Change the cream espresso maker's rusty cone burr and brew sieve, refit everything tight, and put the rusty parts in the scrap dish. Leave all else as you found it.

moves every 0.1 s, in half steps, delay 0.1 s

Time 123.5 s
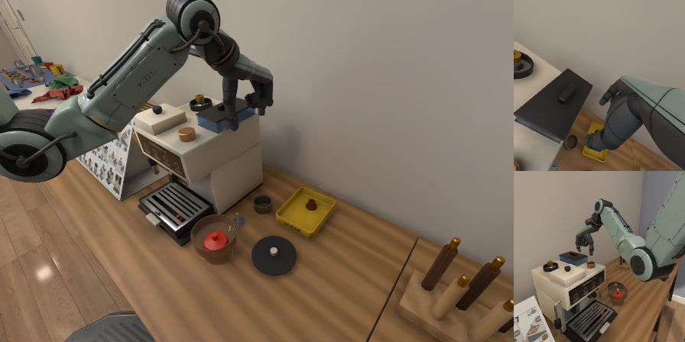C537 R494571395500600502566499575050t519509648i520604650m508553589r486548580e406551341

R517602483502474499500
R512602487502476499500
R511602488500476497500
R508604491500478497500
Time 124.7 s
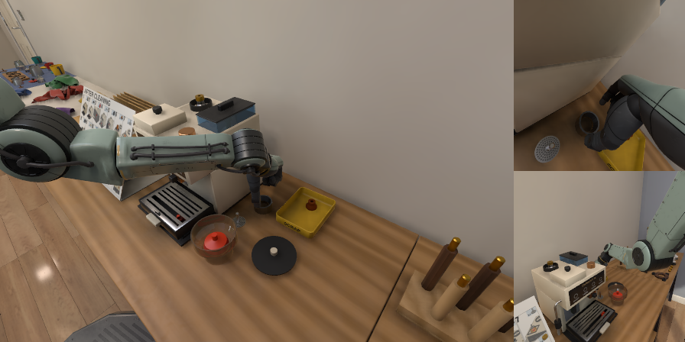C537 R500625390500600503533497594050t519509648i520604650m508553589r486548580e413548337

hold
hold
R500522503t501505500i500496500
R500542506t501507500i500494500
R500544503t500507500
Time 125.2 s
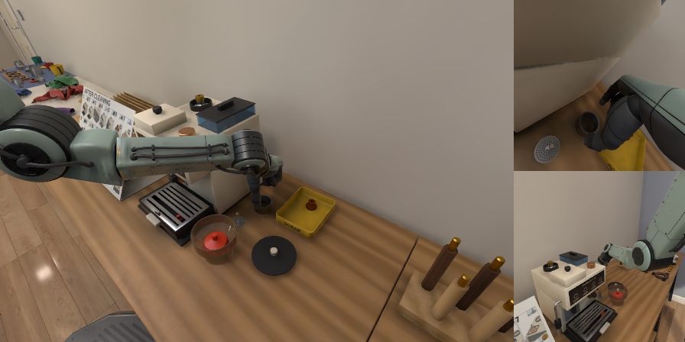C537 R499627390500600503533497594049t519510648i520603650m508553589r486548580e414548338

R503536500t500505500i500495500
R500522500t500504500i500495500
Rt500499500i500495500
Ri500495500
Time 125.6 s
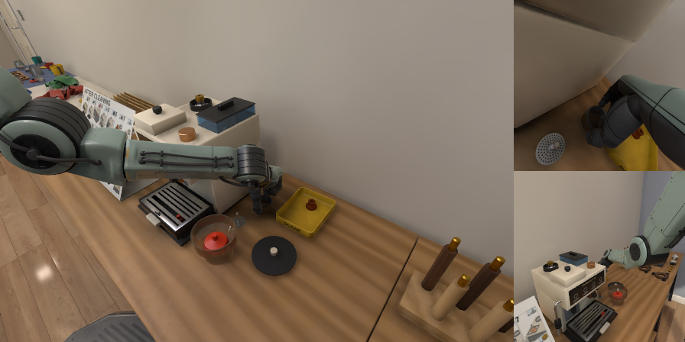C537 R499635391500600503533497594039t520516648i520597650m508553589r486548580e417546339

Ri500495500
Ri500496500
R500502500t500502500i500499500
Rt500508500i500495500m500500498r500500499
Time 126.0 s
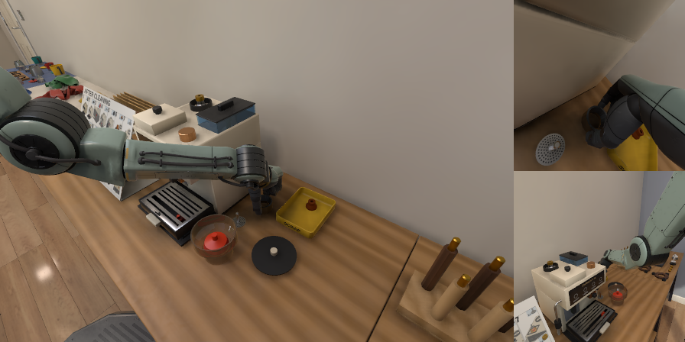C537 R499635391500600503533497594038t519515648i520591650m508553589r486548580e417546339

Rt501514499i501489498m500500496r500500496
Rt501516499i501486498
Rm500500496r500500496
R500500500t501516498i502484497m500500496r500500497
